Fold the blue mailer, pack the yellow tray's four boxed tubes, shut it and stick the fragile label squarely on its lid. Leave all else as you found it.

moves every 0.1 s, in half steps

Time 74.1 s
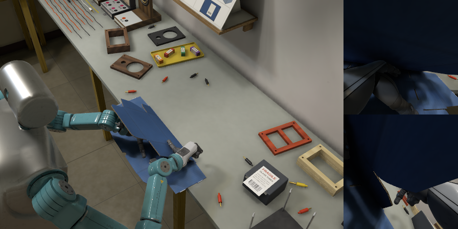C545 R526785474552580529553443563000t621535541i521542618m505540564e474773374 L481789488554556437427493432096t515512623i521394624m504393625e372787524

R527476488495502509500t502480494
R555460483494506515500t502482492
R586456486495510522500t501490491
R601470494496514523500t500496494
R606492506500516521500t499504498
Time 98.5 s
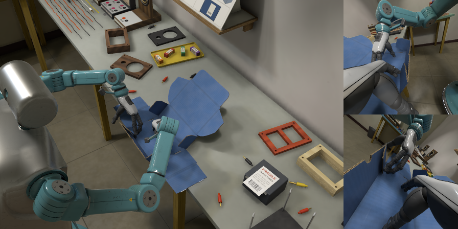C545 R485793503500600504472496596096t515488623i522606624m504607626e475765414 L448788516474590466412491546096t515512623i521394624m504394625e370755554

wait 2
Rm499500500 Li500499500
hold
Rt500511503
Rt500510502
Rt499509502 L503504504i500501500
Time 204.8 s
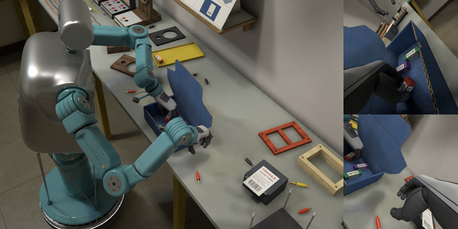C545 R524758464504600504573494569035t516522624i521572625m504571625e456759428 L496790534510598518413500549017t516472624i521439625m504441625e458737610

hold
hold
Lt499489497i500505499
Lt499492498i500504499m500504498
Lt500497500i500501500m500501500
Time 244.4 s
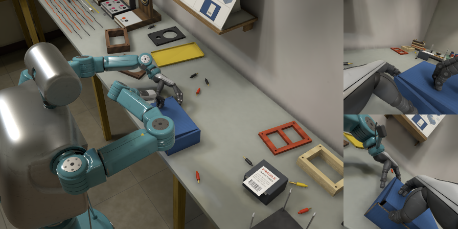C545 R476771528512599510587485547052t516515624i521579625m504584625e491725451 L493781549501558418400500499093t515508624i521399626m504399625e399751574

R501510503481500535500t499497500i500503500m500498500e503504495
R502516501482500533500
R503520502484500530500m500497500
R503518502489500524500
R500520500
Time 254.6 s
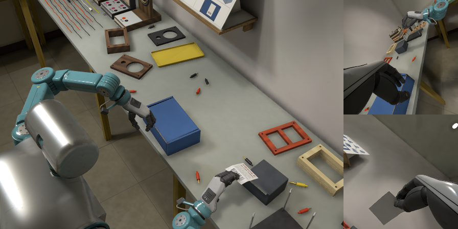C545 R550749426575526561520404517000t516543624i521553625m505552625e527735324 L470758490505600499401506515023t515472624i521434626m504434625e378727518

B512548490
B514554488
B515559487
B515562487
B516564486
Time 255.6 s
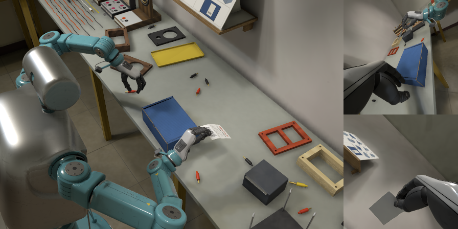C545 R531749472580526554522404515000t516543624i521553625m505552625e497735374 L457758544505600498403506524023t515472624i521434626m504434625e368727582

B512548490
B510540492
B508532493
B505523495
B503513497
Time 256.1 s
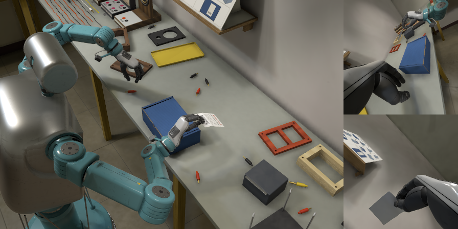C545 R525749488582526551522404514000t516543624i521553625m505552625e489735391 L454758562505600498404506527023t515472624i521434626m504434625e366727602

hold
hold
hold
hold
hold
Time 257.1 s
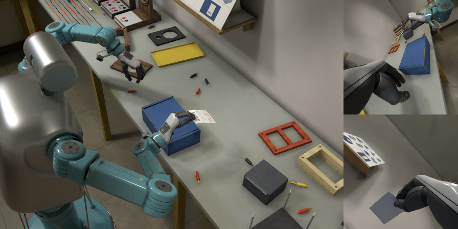C545 R517750493583525550520403515000t516543624i521553625m505552625e490739398 L456758561505600498405505529023t515472624i521434626m504434625e369727603

R418520553498502495500e513538587 L573506456502526508500
R417518555497502494500 L586506447504530509500
R417520555497502494500e489566581 L591506443504532509500
R424522551497502494500e472584567 L591506443502532508500
R440530538497502498500e465580542 L591508443502532508500
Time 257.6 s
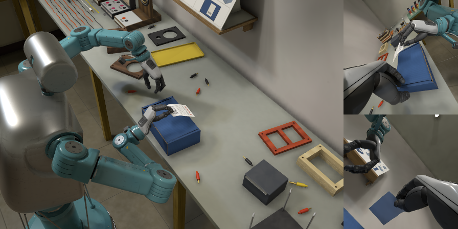C545 R494756509585522547515403518000t516543624i521553625m505552625e490754420 L480760546495600501417495556023t515472624i521434626m504434625e398727594

R460538523e467564523 L588508439503528506500
R479542509496500503500 L582512434503522504500
R490542501494500506500 L575520427503514502500
R493532496494500510500 L568524423502506501500
R491526495492498514500 L561528424
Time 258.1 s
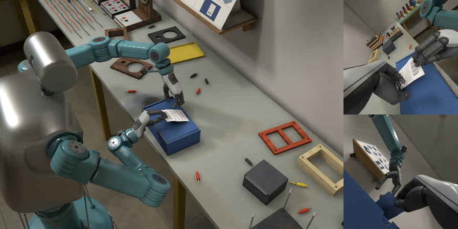C545 R490765510585527546519404521000t516543624i521553625m505552625e484765422 L498764530491600504427491568023t515472624i521434626m504434625e422727574

R491520495492498514500 L544534442
R493518496492500514500 L528538463e518510467
R495512497 L513538484
R498504499498500503500 L505532496
L500522500
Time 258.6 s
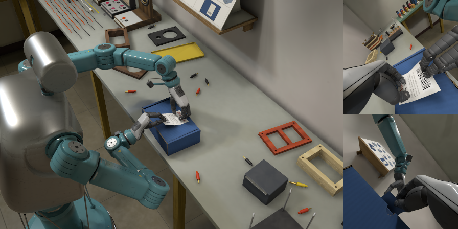C545 R488770509582537544528408526000t516543624i521553625m505552625e483766421 L505773520492600504427492567022t515472624i521435625m504435625e428730565

L497510501
L498498503
L495486502i501498500
L482484492m500499501
L469492483
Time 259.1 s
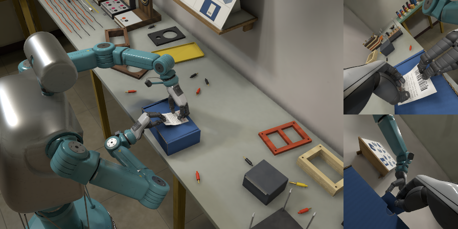C545 R488770509581537545528408526000t516543624i521553625m505552625e483766421 L502770519492600504427491567023t515472624i522434625m504434626e427729566

L470508484
L479516488
R507500504 L490522494
R510500506 L495526497i499500500
R509498505 L497524501
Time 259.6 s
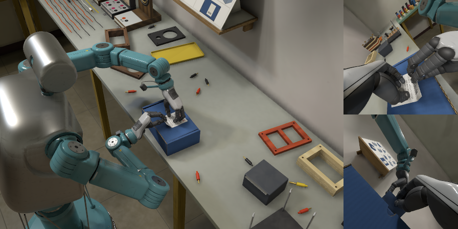C545 R489770510581537545528408526000t516543624i521554625m505552626e483766421 L499773517493600504426493567022t515472624i521435625m504435625e425731569

L497522501501502503500i500499501
Li500498501
R504500500t500517493i499487495 L496520503
Rt500513495i499490496m500494497 Li500496501
Rt500504499i500497499m500498499 Li500496502m500497502
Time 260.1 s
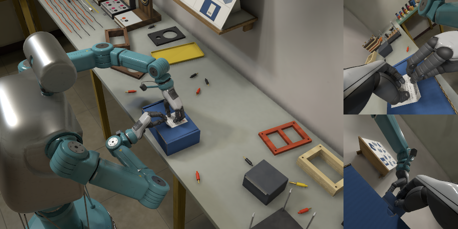C545 R489770510581537545528408526000t516542624i521554625m505552626e483766421 L499773517494600503427494568021t515472624i521436624m504436624e425732569

Rt500499500i500501500m500501500 Lm500496502
Rt500499500i500501500m500501500 Li501496502
Rt500498500i500501500m500502500 Li501495502m501496502
Rt500497500i500502500
Rt499493500i500505499m500507499 Li501494501
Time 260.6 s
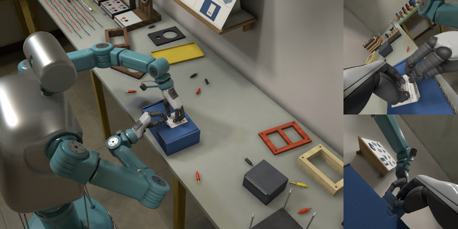C545 R489769510582537545528408526001t517540624i521557626m505555626e484766421 L499773517494600503427494568022t515472624i521436626m505435625e425732569

Rt499490500i500507499m500507499 Lm500495501
Rt498489500i500505500 Lm500495502
Rt498489501i500501501
Rt498491501 Li500494501
Rt498492501m499500500
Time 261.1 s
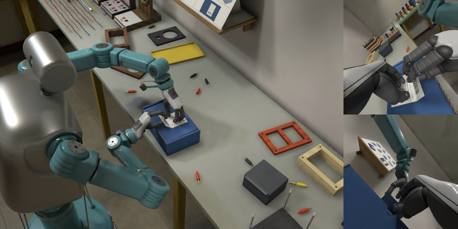C545 R489769510582537545528407526015t516532623i521562626m505562625e483766421 L499773517494600503427493568023t515472624i521435625m505434625e425732569

Lm499495502
R499502497t497494502 Li501493502
R494502494
R490502492t497497501 Lm500495503
R489500491t497500501
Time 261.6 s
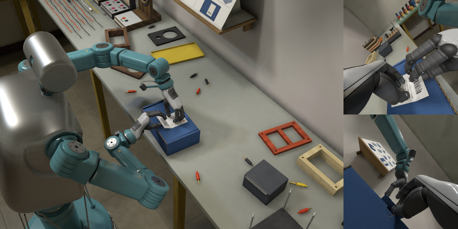C545 R488769509582537544528408526021t516526625i521562626m504562625e483766421 L499773517494600503427494568023t515472624i521435625m504434625e425732569

R485500490t497502500e490516494
R481498489t497503499e485520490
R481498489t497504499 Li501492502
R479496488t497504498 Lm499494503
Rt498506498
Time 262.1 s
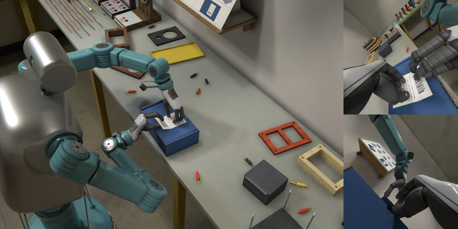C545 R484769507582537544528407526018t514529625i521562626m504562625e481769419 L499773516494600503427494568023t515472624i522434626m504435625e425732569

Rt498507498 Li500492501m499494502
Rt501502500
Rt502500500 Li500493501
R502502501 Li499493501m500494503
hold
Li499494501
R504504500
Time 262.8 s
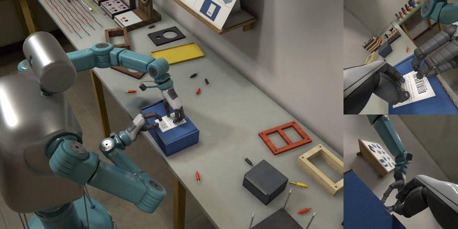C545 R483769507582537545528408526015t515532624i521562626m504562625e481770419 L499773516494600503427494568024t515472624i521432626m504434625e425732569

hold
Li500496501
Li500497501
hold
R499498490502504501500 L502512505
R489494474503510502500e479524488 L502494505i500498500
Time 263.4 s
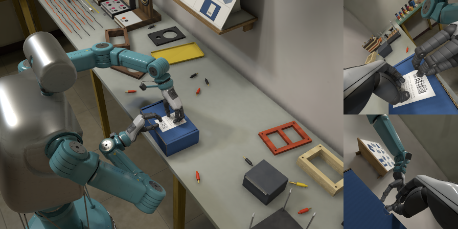C545 R483769505582537543529407525015t515532624i521562626m504562625e480770419 L499772517493600503427493568025t515472624i521431626m504433626e425732569

R488490457505520503500e464542482 L489486496503498504500
R493486446507530504500e451552485 L467488477501496503500i500502500m499496501
R503484445509534505500e446550486 L460502473500494500500i500504499m500503498e488494518
R517484445507538504500e446544486 L475520484m500505497
R531484444505538503500e451538489 L490524492
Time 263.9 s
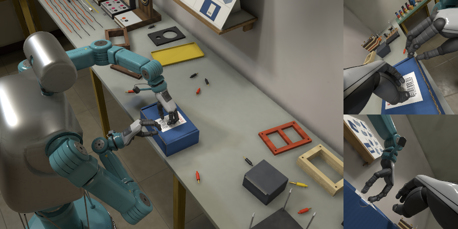C545 R484765490590538521537408510015t515532624i521562626m504562625e468782415 L492773513493600503425492566024t515472624i521434625m504433625e423730572

R544484445503538504500e457532490
R552484447502540505500e463526493 L498502499501500503500m500501501
R557482447502540505500e465522501 L497488501
R555484450500536504500e466520504 L488484493m501500501
R550484455500532504500e466520508 L469488483
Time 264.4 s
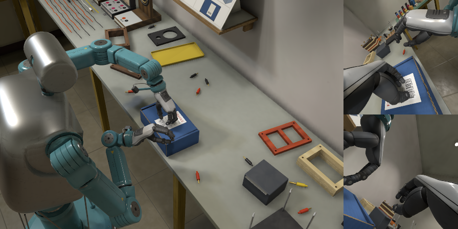C545 R498761475590543490542410495015t515532624i521562626m504562625e458789414 L490771511492600504425491566023t515472624i521434625m504434626e423730572

R536488465500524504500e474516511 L463504480
R517496482499512502500e487508507 L476522486
Re496502503 L492526493
hold
R499500502 Lm499499501
R499500502500500500500 Lm499498501
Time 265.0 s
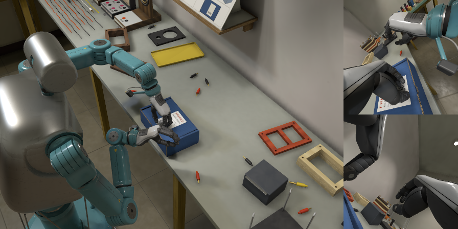C545 R502759471588544483543410492015t515532624i521562626m504562625e455791415 L486773509493600504425492565022t515472624i521435625m504435624e422731574

Li501499501
Rt500494500i500505500m500506500 L497496501t500506500i501492501m500490501
Rt500489500i500511500m500511500 L496474503t500512500i501484501m500483501
Rt500484500i500516500m500515500 L490454515t500516500i500480500m500477500
R500500500t500484500i500516500m500516500 L473448536i500489500m500489500
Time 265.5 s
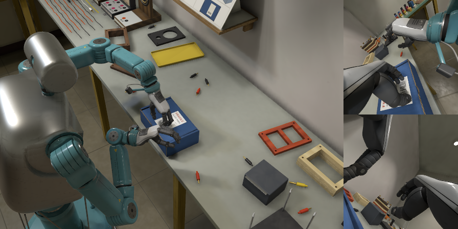C545 R502759471588544483543410491036t515522624i521572626m504572625e455791415 L485769510492600504425491566049t515483624i522420626m504419626e421728575

L457454556i499497500m500498500
L447462571
L442468575e435486560
L441470577e430486557
L441472577e426488551
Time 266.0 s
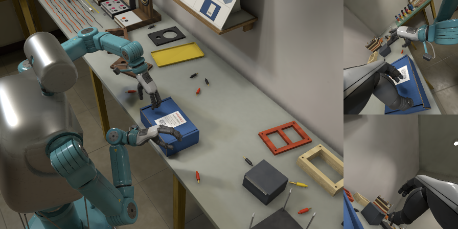C545 R502759471588544483543410492057t515511624i521582626m504583625e455791415 L473759525492600504425492565058t515489624i521417626m504416625e406725589

L441472577
L445474570
L455478560
L471484541
hold
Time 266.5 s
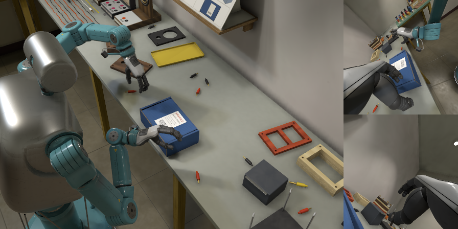C545 R502759471588544483543410492057t515511624i521583626m504583625e455790415 L459752544492600504425492565058t515489624i521417626m504417625e390723598

L496500503
hold
L500500500
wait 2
R500498500 L501500498
R498498499
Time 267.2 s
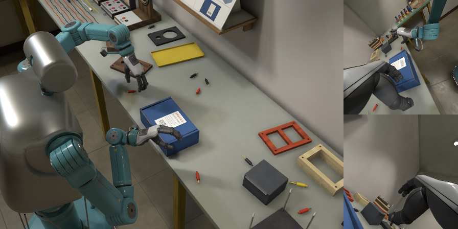C545 R502759471588544483543410492057t515511624i521583626m504583625e455790415 L458752545492600504425491566058t515489624i521417626m504417625e389723598

hold
hold
hold
hold
hold
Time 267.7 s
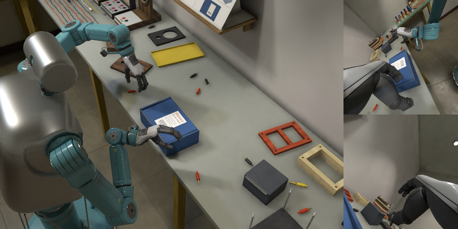C545 R501759471588544483543410491057t515511624i521583626m504583625e455790415 L458752544492600504425491566058t515489624i521417626m504417625e389723598

hold
hold
hold
hold
hold
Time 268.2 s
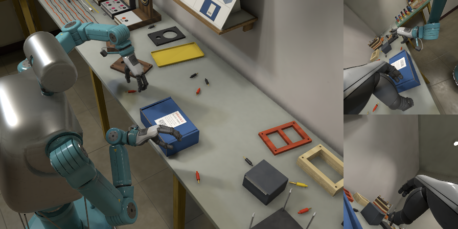C545 R501759471588544483543410492057t515511624i521583626m504583625e455790415 L458752544492600504425491566058t515489624i521417626m504417625e389723598

done
